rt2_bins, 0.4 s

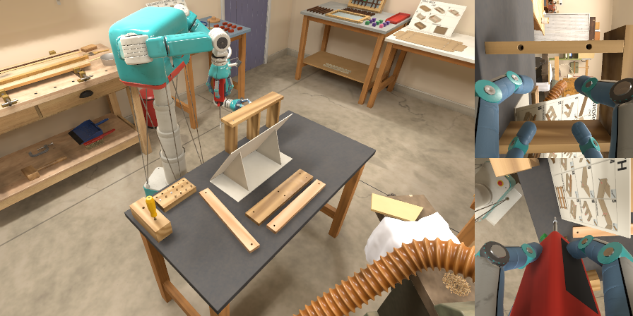R 475 -361 444, -2 0 -100, 4 -100 0, 35, tips 0 -23 122, 25 0 122, 0 25 123, -24 0 122. L 507 96 98, 96 -29 2, 19 67 71, 56, tips 0 34 123, 34 0 123, 0 -35 123, -35 0 123. Base. Camera 824 -1408 1033, -19 74 -65, 97 26 1

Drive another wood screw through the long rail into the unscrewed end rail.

0 128 129 128 128 128 128 215 128 128 128 128 128 128 128 128 128 128 128 128 128 129 128 128 128 130 143 128 128 128 128 128 128 128 128 128 128 128 128 141 121 176
